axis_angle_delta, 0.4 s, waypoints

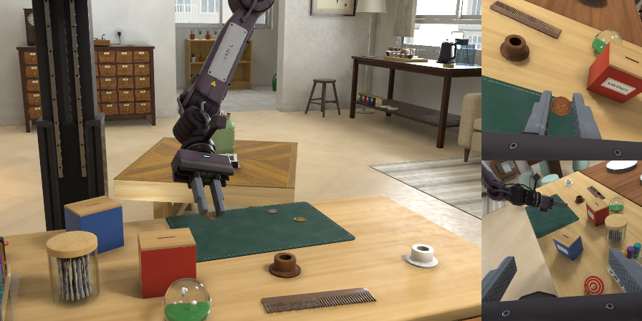R 362 -160 298, 9 90 -43, 97 -17 -16, 110. L 421 319 81, 82 10 -57, 27 -93 23, 24. Base. Camera 1317 220 419, -95 16 -26, 16 99 1

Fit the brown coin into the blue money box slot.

right position: 0.0 -0.1 0.0; rotation: -0.87 -0.37 -0.31 0.1
left position: -1.3 -4.6 3.3; rotation: -0.74 -0.14 0.66 39.6; gripper: 1.9
base: 0.0 0.0 0.0
